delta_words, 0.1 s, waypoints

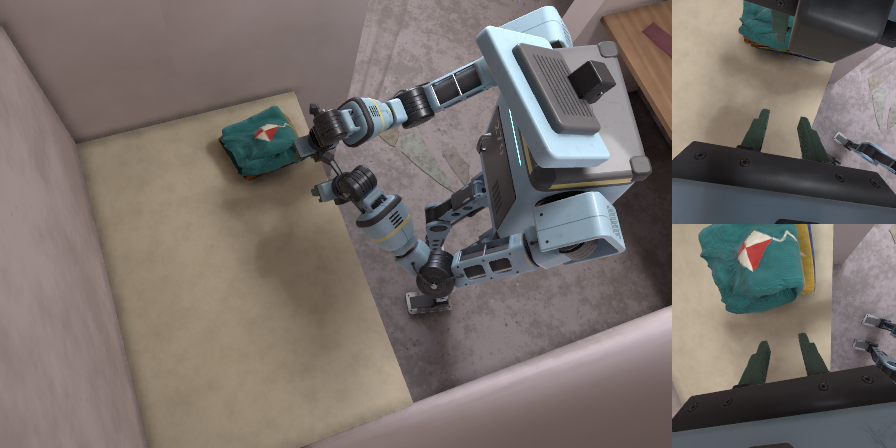R 69 1480 773, -25 96 10, 87 18 46, 40. L 121 1483 676, -35 88 31, 87 17 47, 40. Base. Camera 1670, 10 93 36, 99 -11 0

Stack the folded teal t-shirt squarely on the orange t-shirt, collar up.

R right 10 near 5 tipaway 0 open 3 L right 10 near 10 tipaway 0 open 5 B501500500
